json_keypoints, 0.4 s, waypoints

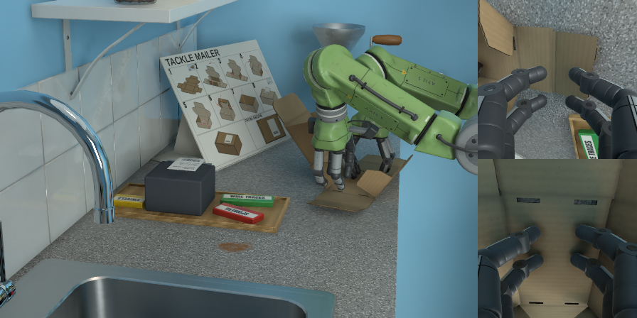R 448 -108 17, 0 0 -100, -100 0 0, 37, tips 18 -25 147, 18 27 146, -18 23 146, -18 -25 146. L 464 112 74, -1 -33 -94, 5 94 -33, 23, tips 18 19 147, 18 -19 146, -18 -20 146, -18 18 146. Base. Camera 120 1423 532, 37 -88 -30, -92 -40 1
{"right": {"points": [447.7, -107.8, 137.5, 476.3, -107.9, 17.5, 419.5, -108.1, 17.4], "thumb": [18.5, -25.3, 146.6], "index": [18.4, 27.4, 146.4], "middle": [-18.4, 23.0, 146.1], "ring": [-18.4, -25.2, 146.3]}, "left": {"points": [465.5, 151.9, 187.0, 465.1, 132.6, 66.6, 463.0, 92.1, 80.8], "thumb": [18.3, 19.4, 146.6], "index": [18.4, -19.4, 146.5], "middle": [-18.4, -19.8, 146.4], "ring": [-18.4, 18.0, 145.6]}, "base": [0.0, 0.0, 0.000]}

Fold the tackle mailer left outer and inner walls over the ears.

{"right": {"points": [447.1, -108.2, 124.3, 473.8, -108.1, 4.2, 419.9, -108.0, 4.3], "thumb": [18.5, -25.2, 146.6], "index": [18.4, 24.4, 147.4], "middle": [-18.4, 25.0, 146.0], "ring": [-18.4, -27.1, 147.6]}, "left": {"points": [469.7, 185.1, 142.9, 468.3, 164.3, 22.7, 466.1, 123.5, 37.6], "thumb": [18.3, 19.8, 146.4], "index": [18.4, -20.0, 146.2], "middle": [-18.4, -20.2, 146.5], "ring": [-18.4, 19.1, 146.1]}, "base": [-0.1, -0.1, 0.000]}
